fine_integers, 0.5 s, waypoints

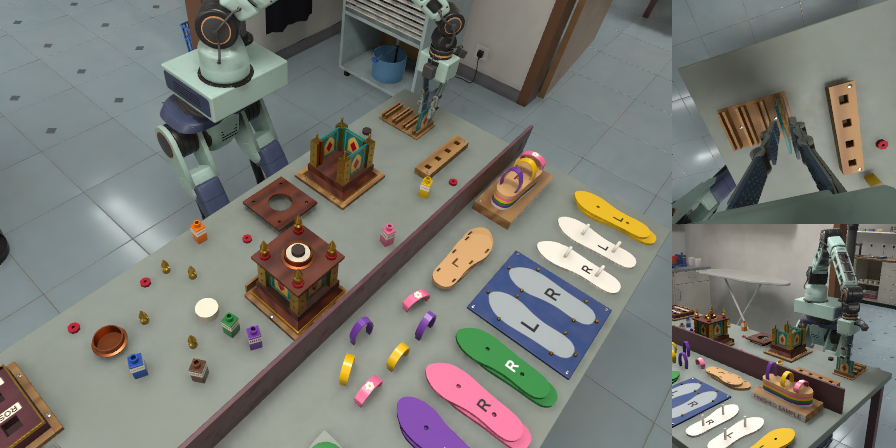R 425 426 862, -1 0 -100, 100 0 -1, 19. Base. Camera 1030 -713 1746, -41 52 -75, 73 68 6
42462,42590,86171,-22215,-22140,67,1897,0,0,0

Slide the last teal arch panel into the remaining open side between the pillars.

42454,42574,86213,-22213,-22142,30,1,9,59,6
